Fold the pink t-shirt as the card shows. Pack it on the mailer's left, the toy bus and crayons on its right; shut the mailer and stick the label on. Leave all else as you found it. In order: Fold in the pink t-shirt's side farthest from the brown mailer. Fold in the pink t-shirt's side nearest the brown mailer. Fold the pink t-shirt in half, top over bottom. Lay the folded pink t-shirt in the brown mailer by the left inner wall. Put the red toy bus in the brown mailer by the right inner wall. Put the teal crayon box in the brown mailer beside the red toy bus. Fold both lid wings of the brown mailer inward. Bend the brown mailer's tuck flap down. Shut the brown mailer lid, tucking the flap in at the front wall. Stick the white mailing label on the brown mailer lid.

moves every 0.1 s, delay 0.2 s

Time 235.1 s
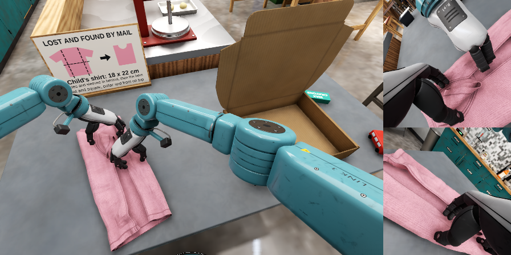C553 R454634320500600500408500461040t515519624i521574625m504574625e530568292 L429628337478596486419474448070t515495624i521411625m504411625e386566271 E500552

L490499496
L490499496
Rt500501500 L491499496
L490499496
L490500496
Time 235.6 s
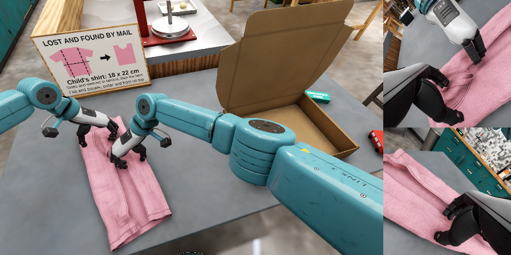C553 R454634320500600500408500461040t515519624i521574625m504574625e529568292 L424628335478596486419474448070t515495624i521411625m504411625e383565268 E500552

L490501496
Rm499503501 L490500496
L490500496
L490500496
Rm500503501 L490500496
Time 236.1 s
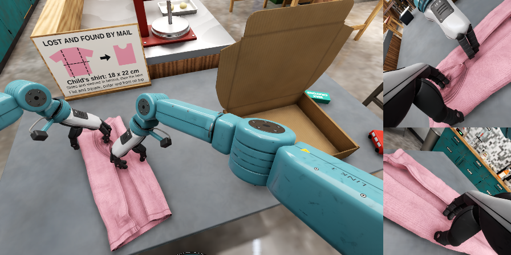C553 R454634320500600500408500461040t515519624i521574625m504574625e529568292 L418627332478596486419474448070t515495624i521411625m504411625e381563264 E500552

L490500496
L490501496
L492501497
hold
hold
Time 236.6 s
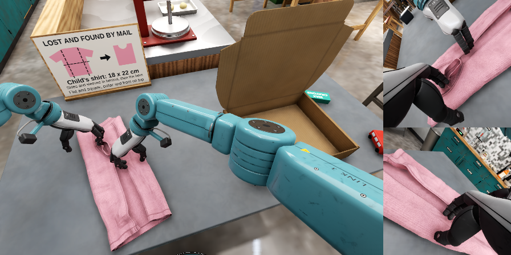C553 R454634320500600500408500461040t515519624i521574625m504574625e529568292 L413627330478597486419474448070t515495624i521411625m504411625e378562261 E500552

hold
hold
L496500499
L492500497
Rm501503501 L490500496
L490500495
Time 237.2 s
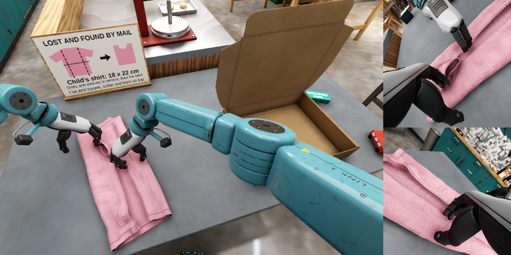C553 R454634320500600500408500461040t515519624i521574625m504574625e529568291 L411627329478596486419474448070t515495624i521411625m504411625e378562260 E500552

L490500495
L490501496
L490501496
Rm500503501 L490500496
L490500496
